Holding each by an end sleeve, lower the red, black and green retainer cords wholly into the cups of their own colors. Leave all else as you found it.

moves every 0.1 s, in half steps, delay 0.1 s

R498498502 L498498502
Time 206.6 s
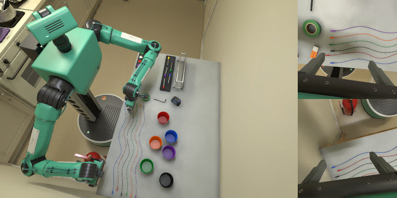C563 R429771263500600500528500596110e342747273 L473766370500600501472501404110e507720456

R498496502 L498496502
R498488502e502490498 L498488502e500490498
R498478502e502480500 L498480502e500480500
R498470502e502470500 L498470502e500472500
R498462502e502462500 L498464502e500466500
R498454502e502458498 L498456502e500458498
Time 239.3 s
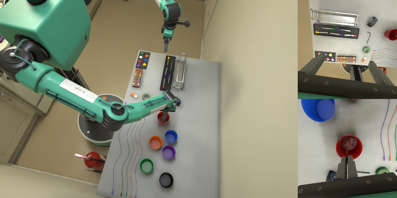C563 R527767356500600500400500507004e463663311 L529693441500600500472500404110e492641526

R497570494
R497556496
R498542498
R496522499
hold
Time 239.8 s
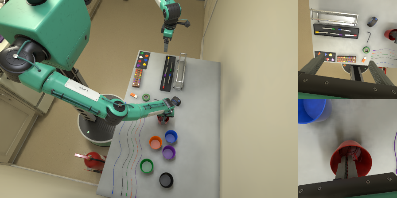C563 R527788354501600500400501507004e460676322 L529693441500600500472500404110e492641526

hold
hold
R498498498
hold
R496498499500502500512
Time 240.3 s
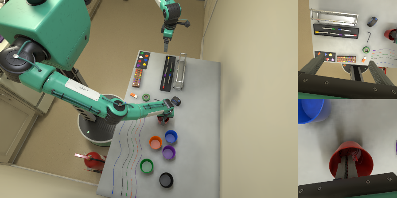C563 R527789354501600499400501507004e460677322 L529693441500600500472500404110e492641526

hold
R498496498
hold
hold
hold
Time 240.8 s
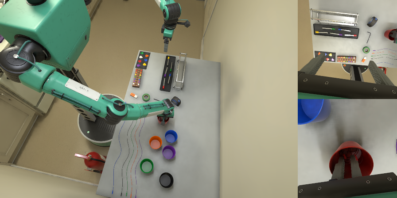C563 R527789354501600499400501508016e460677322 L529693441500600500472500404110e492641526

hold
hold
R496478499
R496456501
R496432499e514452463
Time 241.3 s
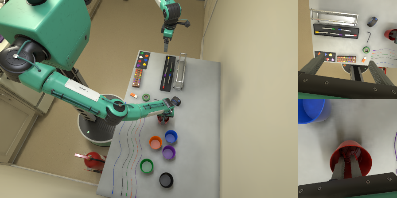C563 R527788354501600499400501508016e460676321 L529693441500600500472500404110e492641526

R490414504e515438455
R472412515
R448426527
R427454538
R414480544e497482480
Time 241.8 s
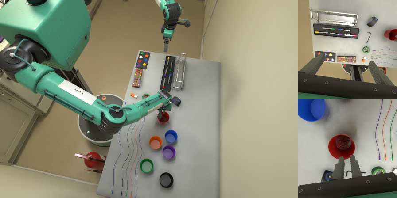C563 R520766359501600499400501508016e462660307 L529693441500600500472500404110e492641526

R407496549e496492488
R409500549e497500494
R409502549e498506500
R409500549e499510504
R409502549e499514508
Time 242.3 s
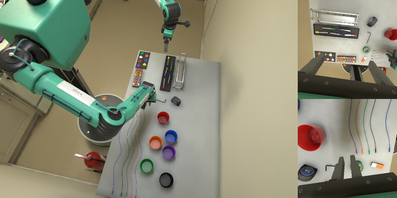C563 R495765373501600500400501508016e461658303 L529693441500600500472500404110e492641526

R408506547500502502500e498520512
R412520546e497532519
R421540541e494544527
R444560529e491552530
R463574520e487554530
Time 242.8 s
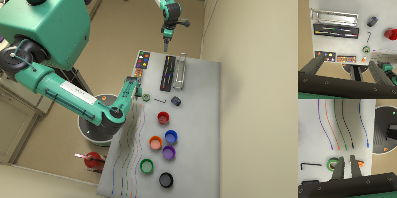C563 R472772385500600500400500509016e460665307 L529693441500600500472500404110e492641526

R479566507e488546524
R492546501e490530516
R498524498e495514509
hold
hold
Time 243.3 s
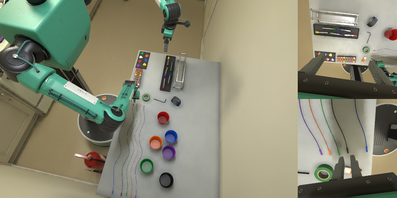C563 R469785387500600500400500509016e457675313 L529693441500600500472500404110e492641526

hold
hold
hold
hold
hold
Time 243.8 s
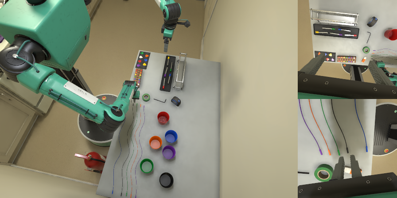C563 R469785387500600500400500509016e457675313 L529693441500600500472500404110e492641526

hold
hold
hold
hold
hold
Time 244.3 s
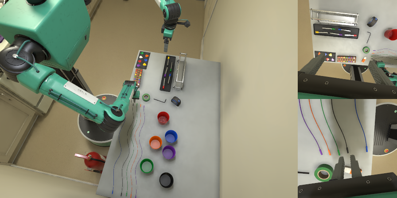C563 R469785387500600500400500509016e457675313 L529693441500600500472500404110e492641526

hold
hold
hold
hold
R498510498
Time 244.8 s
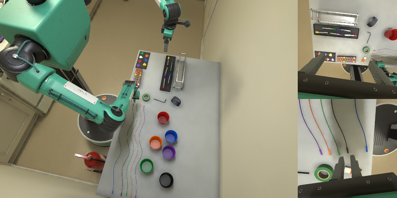C563 R469785387500600500400500509016e457675313 L529693441500600500472500404110e492641526

R497520496
R495530493
R496534490500498498500
R495536495
R498532498
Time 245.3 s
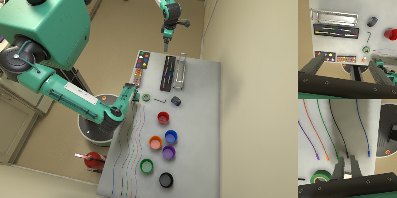C563 R469793386500600500400500508016e455679314 L529693441500600500472500404110e492641526

R498524498
R498514498
R498506498
hold
hold
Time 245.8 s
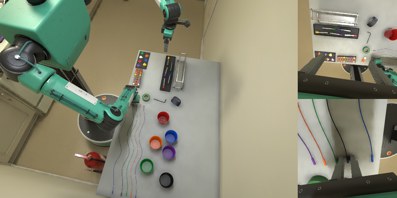C563 R469798386500600500400500508016e454683316 L529693441500600500472500404110e492641526

R498498498500500500484
hold
hold
hold
hold
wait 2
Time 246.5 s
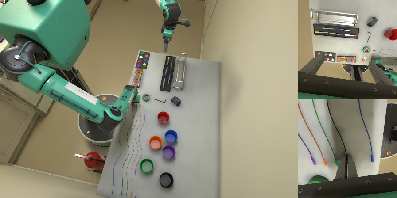C563 R469798386500600500400500508004e454682316 L529693441500600500472500404110e492641526

hold
R498468498
R498436500e519460481
R499416506e525448480
R496404513e523446482
R497392517500498500500e526440488
